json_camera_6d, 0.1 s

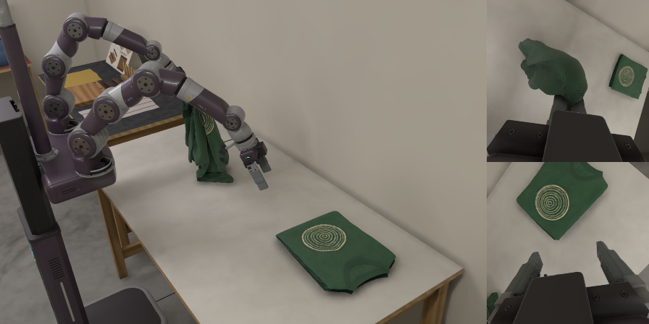R 68 48 1551, 44 80 41, -14 50 -85, 94. L -216 -255 1893, 53 71 47, 58 10 -81, 8. Base. Camera 1137, -6 -86 -50
{"right": {"position": [0.068, 0.048, 1.551], "rotation": [0.890, -0.316, -0.329, -0.136, 0.505, -0.852], "gripper": 0.094}, "left": {"position": [-0.216, -0.255, 1.893], "rotation": [0.618, -0.700, 0.358, 0.579, 0.097, -0.810], "gripper": 0.008}, "base": [0.000, 0.000, 0.000]}

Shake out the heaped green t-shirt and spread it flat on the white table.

{"right": {"position": [0.068, 0.048, 1.552], "rotation": [0.890, -0.315, -0.329, -0.136, 0.505, -0.852], "gripper": 0.094}, "left": {"position": [-0.209, -0.273, 1.869], "rotation": [0.505, -0.732, 0.457, 0.634, -0.045, -0.772], "gripper": 0.004}, "base": [0.000, 0.000, 0.000]}
